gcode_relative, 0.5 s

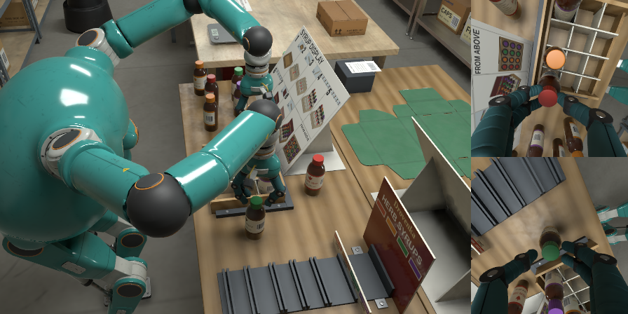R 460 -272 135, 0 0 -100, -88 47 0, 36, tips 0 -27 145, 12 27 147, -12 26 147. L 513 9 153, 2 -1 -100, -99 -15 -2, 18, tips 0 18 144, 12 -18 146, -12 -17 146. Base. Camera 291 -908 856, 13 73 -67, 99 -17 1

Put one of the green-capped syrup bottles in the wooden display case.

T1 G91 G1 X0.5 Y0.9 Z-8.1 A0.0 B0.0 C0.0 S3.9
T1 M100 (thumb) 0.0 30.7 -12.6
T1 M100 (index) 0.0 -25.6 -8.8
T1 M100 (middle) 0.0 -24.9 -8.3
T2 G91 G1 X0.2 Y-0.1 Z-17.5 A0.0 B0.0 C0.0 S2.9
